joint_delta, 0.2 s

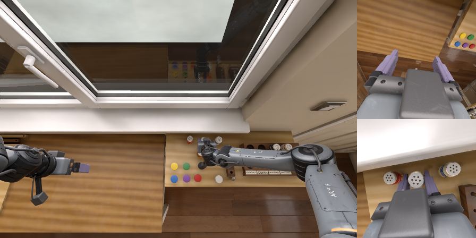R joints 49 31 -116 86 -2 -52 113, 432 -148 79, 56 0 -83, 0 -100 0, 40. L joints 19 95 -34 141 -77 -9 138, 254 388 386, 0 0 -100, 0 -100 0, 94. Torso joints 699. Base. Head 0 69. Camera 216 0 986, 36 0 -93, 0 -100 0

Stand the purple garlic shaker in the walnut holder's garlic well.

R534558480600503463498489 L499498500500499498501500 B500500500
